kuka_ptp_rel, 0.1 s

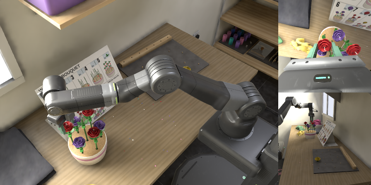R joints -56 64 26 0 89 38, 522 569 1058, 0 0 -100, 30 -95 0, 47. Torso joints 525. Base. Camera -121 824 1988, 45 -47 -76, -72 -69 0

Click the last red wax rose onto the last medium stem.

PTP_REL {A1 0.08, A2 0.23, A3 -0.44, A4 0.20, A5 0.59, A6 -0.08}
GRIP(46.0)
